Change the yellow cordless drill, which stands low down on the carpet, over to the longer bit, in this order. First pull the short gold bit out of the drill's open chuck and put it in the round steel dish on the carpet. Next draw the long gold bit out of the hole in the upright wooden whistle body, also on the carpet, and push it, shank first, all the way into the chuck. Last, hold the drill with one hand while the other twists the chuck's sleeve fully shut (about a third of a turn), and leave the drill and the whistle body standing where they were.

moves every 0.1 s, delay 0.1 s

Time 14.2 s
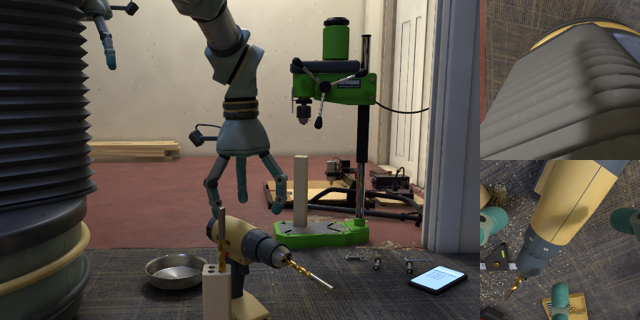C509 R506554428508599506581490557087t500445647i543525646m456525647e474453374 L422490489500600500571500430142t500582647i571459647m429459647e392423551

R528500431516498485500t500506500i490494500m510494500
R528499432516498486500t500508500i490494500m510494500
R524499441514498487500t500511500i490494500m510494500
R519498455511499490500t500512500i490494500m511494500
R513498471507500492500t500512500i492495500m509495500
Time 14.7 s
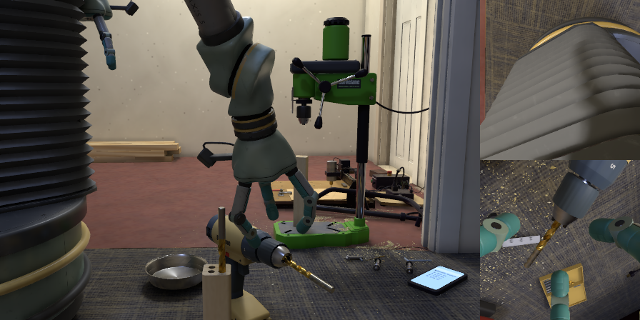C509 R516554405523594526576466555059t500457647i529517646m470517647e470445361 L422490489500600500571500430142t500582647i571459647m429459647e392423551

R508497484t500512500i496497500m505497500
Rt500512500i497498500m503498500
Rt500508498i489493496m512493496
Rt500502500i499500500m501499500
Rt500507498i491495497m509495497
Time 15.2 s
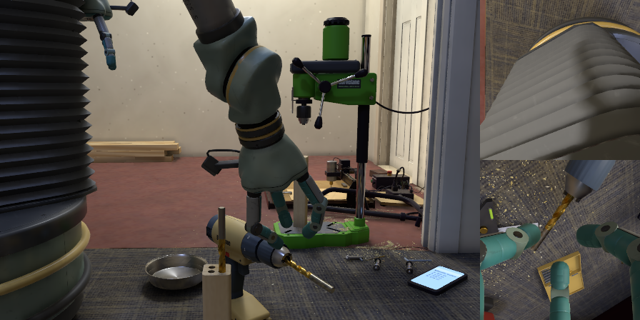C509 R519554399528591530575460553029t500473646i518510645m482510645e469443358 L422490489500600500571500430142t500582647i571459647m429459647e392423551

R499499501t500501501i504503502m495503502
R500502502t500500501
R502507504
R505516507501500500500
R508524510
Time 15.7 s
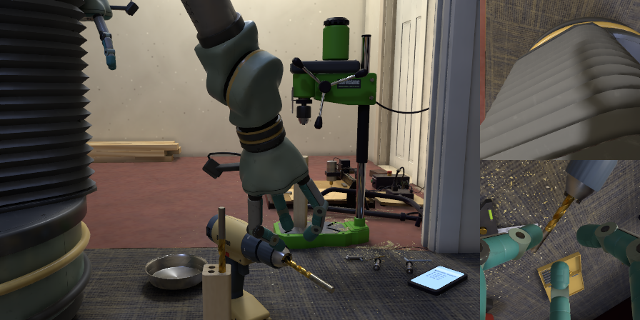C509 R520556400528591530575460553035t500474647i522513647m478513647e469445360 L422490489500600500571500430142t500582647i571459647m429459647e392423551

R509529511
R509529511
R508525509
R506519507
R504513505
